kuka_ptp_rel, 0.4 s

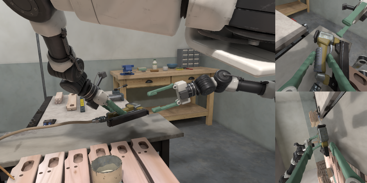R joints 72 14 -53 89 -34 -8 -46, 630 151 117, 30 92 -26, -8 -24 -97, 62. L joints -43 132 33 85 1 38 -102, 665 302 82, 20 -72 -67, -95 -30 4, 39. Torso joints 422. Camera -82 570 350, 88 -42 -22, -44 -90 -3

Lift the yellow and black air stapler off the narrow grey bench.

R: PTP_REL {A1 -0.01, A2 0.02, A3 0.01, A4 0.05, A5 0.00, A6 -0.02, A7 0.01}
L: PTP_REL {A1 0.09, A2 -0.61, A3 0.13, A4 1.82, A5 0.21, A6 -1.57, A7 0.41}
L: GRIP(30.0)
